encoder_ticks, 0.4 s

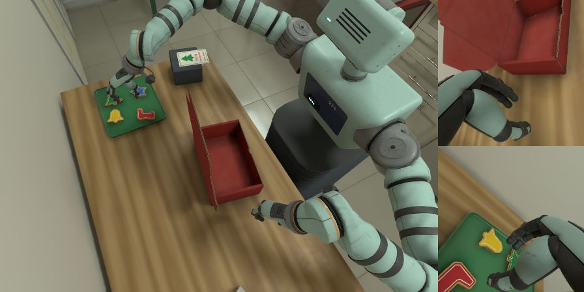R joints 113 74 -95 83 99 -69 71, 682 -323 96, -2 0 -100, 98 -21 -2, 49, tips 13 8 104, 17 70 105, 3 71 105. L joints 71 81 -27 120 130 -100 37, 471 227 129, -10 13 -99, -62 76 17, 32, tips 13 -16 104, 18 -62 106, 4 -61 106. Torso joints 135. Base. Camera 679 285 759, -25 -41 -87, -89 44 5
3336,2886,965,2991,3179,1264,2856,49,13,8,104,17,70,105,3,71,105,2856,2970,1738,3408,3528,911,2471,32,13,-16,104,18,-62,106,4,-61,106,135,0,0,2048

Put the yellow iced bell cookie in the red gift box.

3269,2755,980,2760,3169,1314,2793,50,13,8,104,17,70,105,3,70,105,2855,2971,1738,3410,3528,912,2471,33,12,-17,104,18,-62,106,4,-61,105,135,0,0,2048
